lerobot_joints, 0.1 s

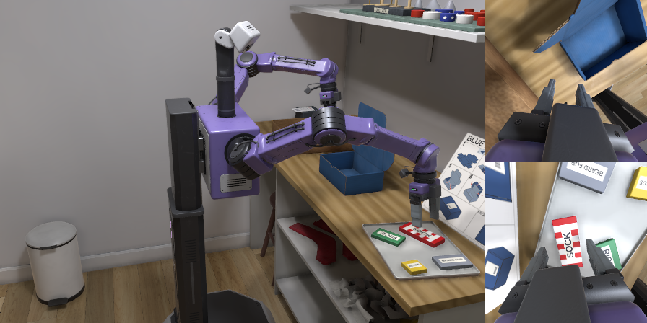R joints 135 38 18 76 -33 -76 99, 585 -442 68, 6 -17 -98, -93 -38 1, 77. L joints 143 38 46 91 -19 -90 18, 537 197 210, 9 -17 -98, -69 -73 6, 42. Torso joints 646. Base. Camera -260 -1583 778, 21 91 -37, 97 -23 -1
{"right_j1.pos": 134.8, "right_j2.pos": 37.9, "right_j3.pos": 17.7, "right_j4.pos": 76.5, "right_j5.pos": -33.4, "right_j6.pos": -75.8, "right_j7.pos": 99.4, "right_grip.pos": 82, "left_j1.pos": 143.0, "left_j2.pos": 38.2, "left_j3.pos": 46.0, "left_j4.pos": 91.2, "left_j5.pos": -19.4, "left_j6.pos": -89.9, "left_j7.pos": 18.1, "left_grip.pos": 45, "t1.pos": 646.3, "forward.pos": 0.0, "left.pos": 0.0, "turn_left.pos": 0.0}

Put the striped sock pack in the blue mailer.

{"right_j1.pos": 132.3, "right_j2.pos": 38.1, "right_j3.pos": 16.9, "right_j4.pos": 76.6, "right_j5.pos": -35.0, "right_j6.pos": -71.9, "right_j7.pos": 99.3, "right_grip.pos": 82, "left_j1.pos": 143.0, "left_j2.pos": 38.2, "left_j3.pos": 46.0, "left_j4.pos": 91.2, "left_j5.pos": -19.4, "left_j6.pos": -89.9, "left_j7.pos": 18.0, "left_grip.pos": 45, "t1.pos": 646.3, "forward.pos": -0.1, "left.pos": 0.0, "turn_left.pos": 0.0}
